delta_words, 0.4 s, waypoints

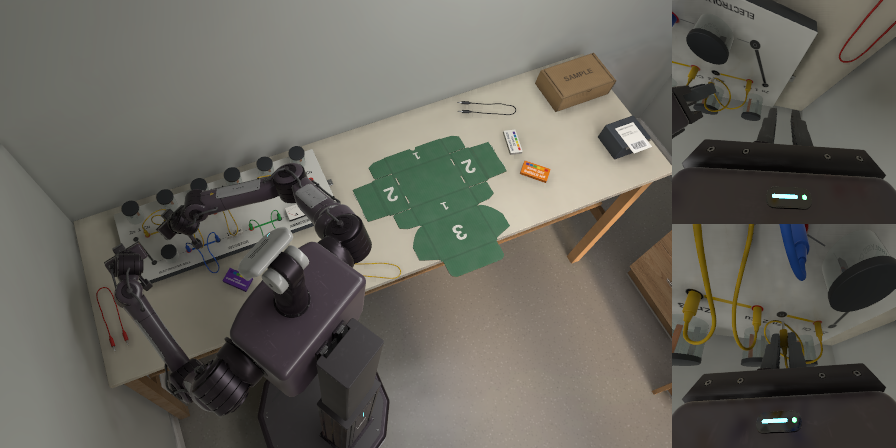R -551 1668 858, -50 77 40, -62 0 -79, 11. L -646 1598 713, -39 76 51, -80 0 -60, 20. Base. Camera 2612, 0 89 45, 100 0 0

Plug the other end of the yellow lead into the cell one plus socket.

R right 1 down 1 away 2 tipaway 0 close 11 L right 0 tipaway 0 B500500500
